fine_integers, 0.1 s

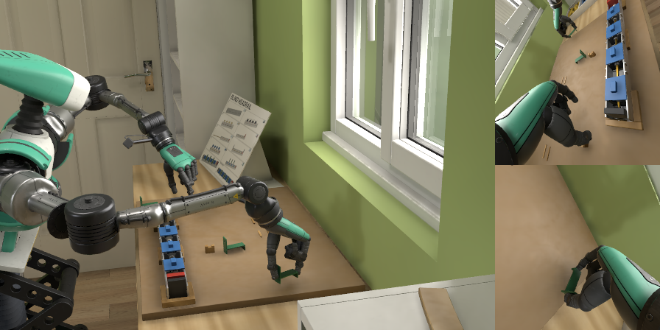R 683 -371 57, -6 -20 -98, 91 39 -13, 32, tips 15 13 124, 15 76 125, 6 44 64, -10 41 58, -21 41 52. L 490 91 106, 13 3 -99, -53 85 -5, 41, tips 15 -8 125, 15 -85 125, 6 -43 74, -10 -40 66, -21 -40 59. Base. Camera 387 -1554 686, 17 94 -30, 98 -19 -4
68282,-37085,5687,16760,25652,-3035,3182,1532,1288,12435,1488,7551,12535,606,4389,6447,-951,4118,5758,-2136,4065,5222,49040,9084,10556,-8363,28894,-186,4082,1513,-840,12453,1500,-8534,12498,614,-4310,7448,-1006,-3999,6592,-2129,-3950,5933,0,0,0

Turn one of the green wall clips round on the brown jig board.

67631,-36805,5869,13729,27167,-2907,1732,1634,3389,12126,1720,5505,12115,606,4490,6268,-1052,4210,5568,-2120,4114,5168,49445,11052,10548,-4052,29760,-769,4075,1508,-852,12454,1511,-8488,12496,612,-4311,7459,-1012,-3988,6590,-2169,-3950,5942,-5,1,1
